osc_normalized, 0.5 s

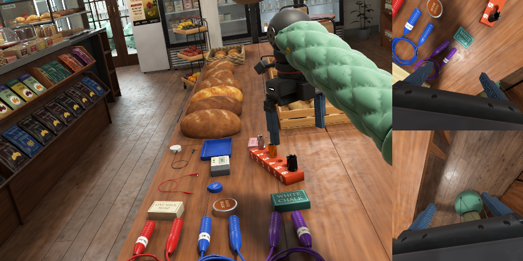R 638 68 266, 0 0 -100, 0 -100 0, 110. L 707 672 225, 0 0 -100, -6 -100 0, 110. Camera 99 1215 560, 84 -42 -35, -49 -86 -16

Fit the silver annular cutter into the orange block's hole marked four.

[0.000, -0.003, 0.000, 0.000, 0.000, 0.000, -1.00, 0.625, -0.263, -0.102, 0.005, -0.008, -0.058, -0.50]
